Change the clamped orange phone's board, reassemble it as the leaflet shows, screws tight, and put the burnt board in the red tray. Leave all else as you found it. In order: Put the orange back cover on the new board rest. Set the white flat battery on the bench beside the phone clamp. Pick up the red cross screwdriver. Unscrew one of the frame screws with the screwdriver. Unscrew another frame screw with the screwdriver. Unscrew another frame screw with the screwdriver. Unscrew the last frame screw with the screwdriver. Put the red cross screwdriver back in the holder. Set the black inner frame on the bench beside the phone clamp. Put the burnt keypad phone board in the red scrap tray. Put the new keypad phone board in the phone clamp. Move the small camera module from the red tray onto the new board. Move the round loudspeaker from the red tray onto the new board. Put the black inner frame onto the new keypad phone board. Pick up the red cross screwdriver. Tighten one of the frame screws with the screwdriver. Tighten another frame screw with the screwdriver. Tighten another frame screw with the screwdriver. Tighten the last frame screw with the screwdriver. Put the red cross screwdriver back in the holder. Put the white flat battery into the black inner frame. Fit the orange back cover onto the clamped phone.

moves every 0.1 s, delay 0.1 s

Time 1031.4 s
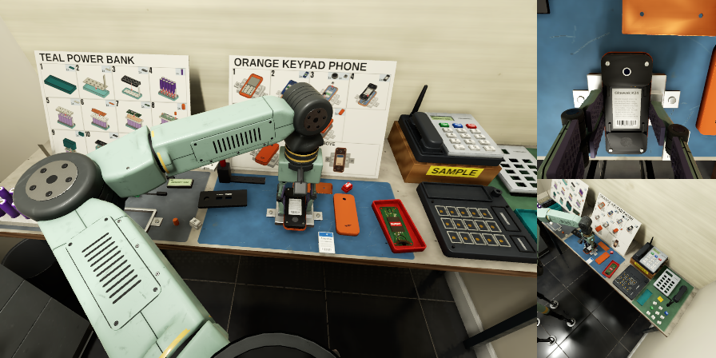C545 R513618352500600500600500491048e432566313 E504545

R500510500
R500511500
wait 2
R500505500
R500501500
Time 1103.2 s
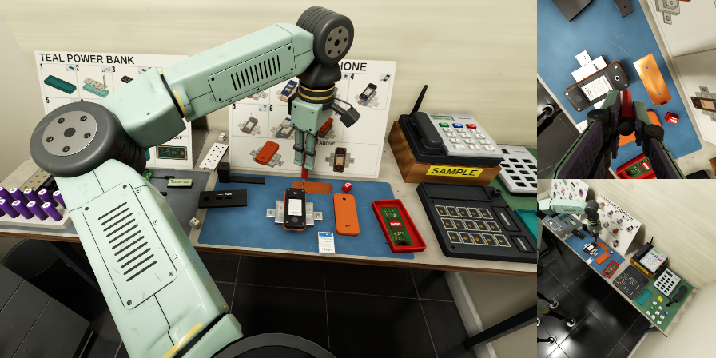C545 R519593364500600500564500577013e443552319 E504545

R500502500500561500500e500495498
R500502500500560500500e500499499
R500502500500557500500
R500500500500537501500
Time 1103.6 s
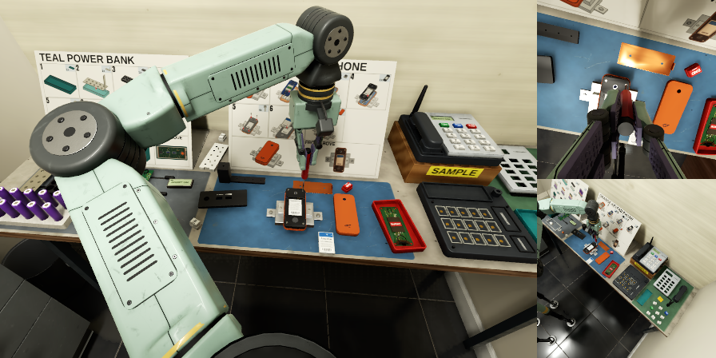C545 R519593364501600500600499501013e443551319 E504545

R500498500500514501500
R500497500
R500497500501497500500
R500498500500477500500
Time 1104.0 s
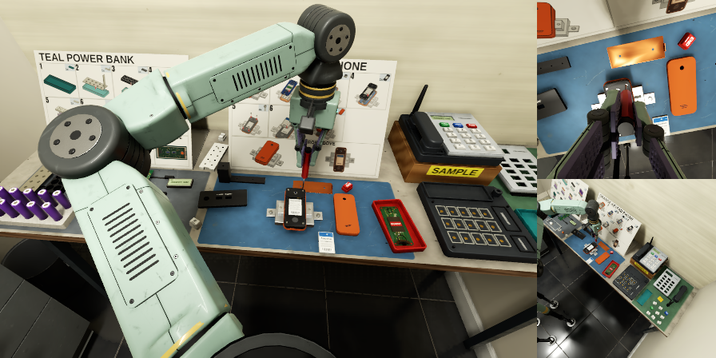C545 R519592364500600500595500469013e443553320 E504545

R499499500500454500500
R499500500500444500500
R499500500500441500500
R500500500500441500500e500487494
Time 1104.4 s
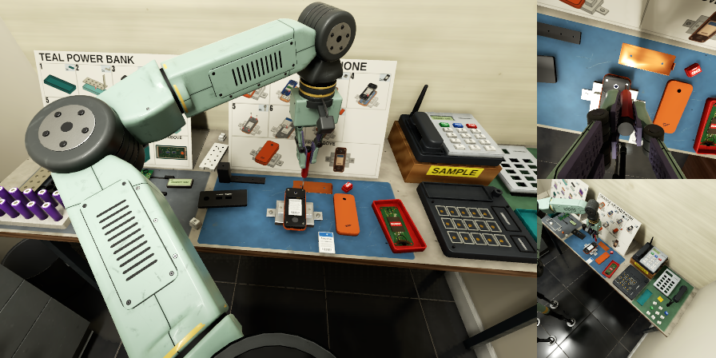C545 R519592364500600500598500522013e443548318 E504545

R499499500500440500500
R500500500500441499500
R499500500501440500500e499495497
R500500499500440500500e500498499
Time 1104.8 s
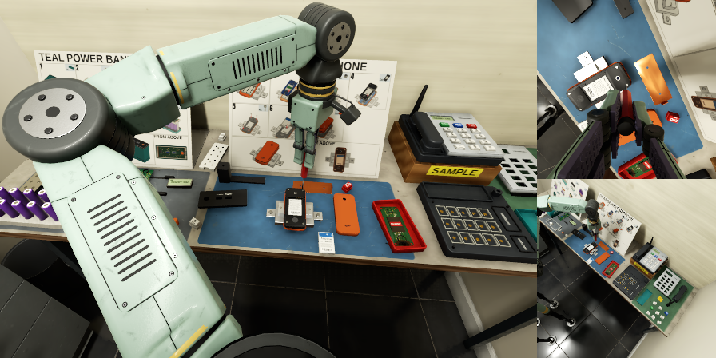C545 R519592364500600500548500588013e444542315 E504545

R500500499500440500500e499503501
R500500499500441500500e499503501
R500500499500440500500e499503501
R500500500500440500500e500501500
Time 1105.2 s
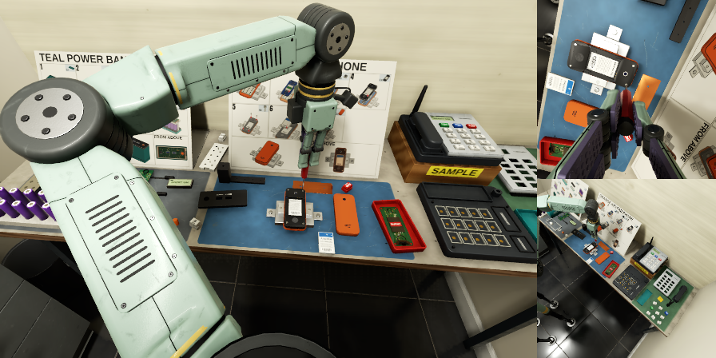C545 R518592364500600500465500594013e443543315 E504545

R500500500500441500500e500501500
R501500499500441500500e500500500
R501500499500440500500e500500500
R501500500500440500500e500500500
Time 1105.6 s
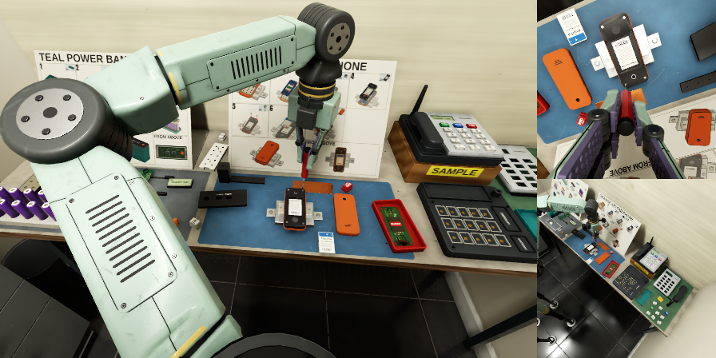C545 R519592364500600500406500535013e443543315 E504545

R501500500500441500500e500500500
R501500500500440500500e501496499
R501500500500440500500e501497499
R500500500500440500500e500501501
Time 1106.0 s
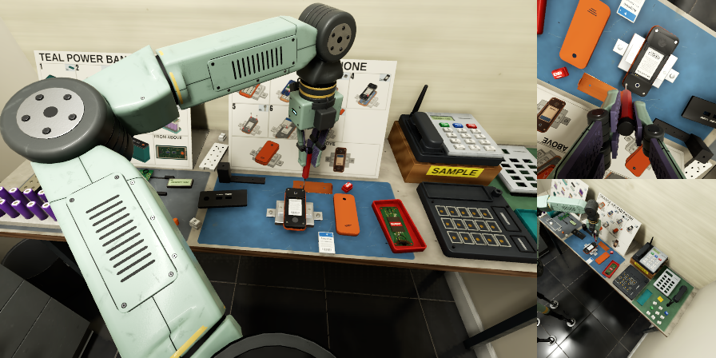C545 R519592363500600500412500452013e443542315 E504545

R500500501500445500500
R500501501500464500500
R500501500
R500503500500498500500e499504501
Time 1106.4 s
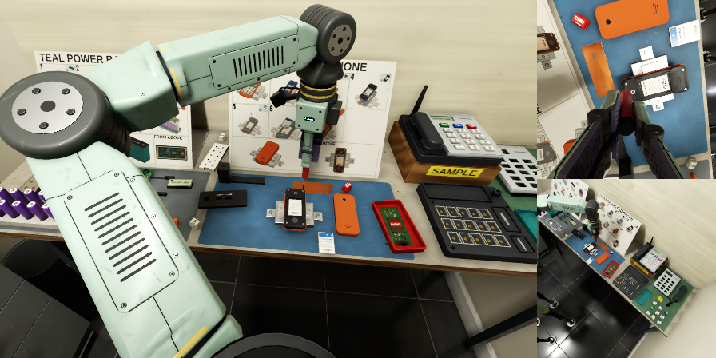C545 R519593364500600500467500406013e444540314 E504545

R500505500
hold
hold
R500503500500520500500
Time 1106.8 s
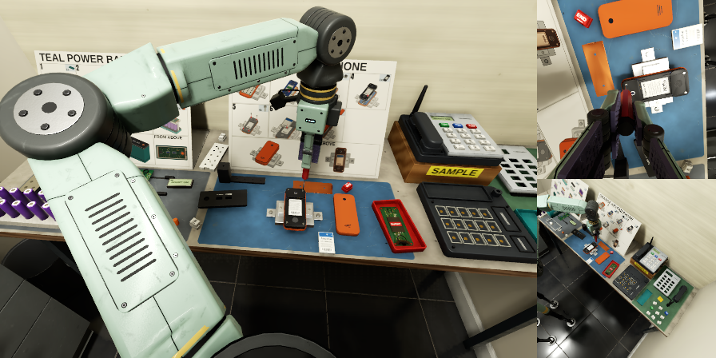C545 R519593364500600500469500405013e444541315 E504545

R500503500500539500500
R499503500500548500500
R499503500499549499500
R499503500499550500500
